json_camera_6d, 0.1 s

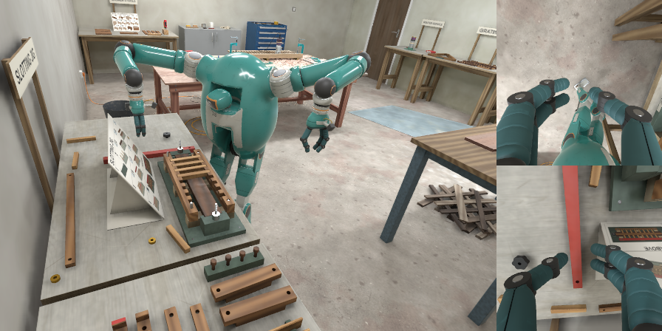R -482 -152 1334, -6 88 48, 42 45 -79, 29, tips 0 -24 145, 12 23 147, -12 23 146. L 248 -68 1158, -8 86 51, -91 15 -38, 25, tips 0 22 146, 12 -21 147, -12 -21 146. Base. Camera 721, 8 -86 -51
{"right": {"position": [-0.482, -0.152, 1.334], "rotation": [0.907, -0.155, 0.392, 0.418, 0.454, -0.787], "gripper": 0.029, "thumb": [0.000, -0.024, 0.145], "index": [0.012, 0.023, 0.147], "middle": [-0.012, 0.023, 0.146]}, "left": {"position": [0.248, -0.068, 1.158], "rotation": [0.401, 0.493, -0.772, -0.913, 0.145, -0.382], "gripper": 0.025, "thumb": [0.000, 0.022, 0.146], "index": [0.012, -0.021, 0.147], "middle": [-0.012, -0.021, 0.146]}, "base": [0.000, 0.000, 0.000]}

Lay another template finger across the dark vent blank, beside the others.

{"right": {"position": [-0.530, -0.162, 1.358], "rotation": [0.905, -0.158, 0.396, 0.423, 0.453, -0.785], "gripper": 0.030, "thumb": [0.000, -0.024, 0.145], "index": [0.012, 0.023, 0.147], "middle": [-0.012, 0.022, 0.146]}, "left": {"position": [0.249, -0.068, 1.158], "rotation": [0.401, 0.493, -0.772, -0.913, 0.146, -0.381], "gripper": 0.025, "thumb": [0.000, 0.022, 0.145], "index": [0.012, -0.021, 0.147], "middle": [-0.012, -0.020, 0.146]}, "base": [0.000, 0.000, 0.000]}
